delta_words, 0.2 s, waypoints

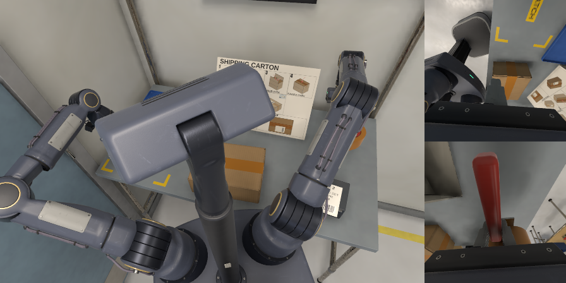R 404 834 700, -8 90 -42, 98 0 -19, 22. L -324 718 538, 45 88 -12, 26 0 96, 0. Base. Camera 1832, -8 79 60, 99 10 0

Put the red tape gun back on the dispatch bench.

R right 3 down 56 near 3 tipaway 0 close 22 L near 1 tipaway 0 B500500500
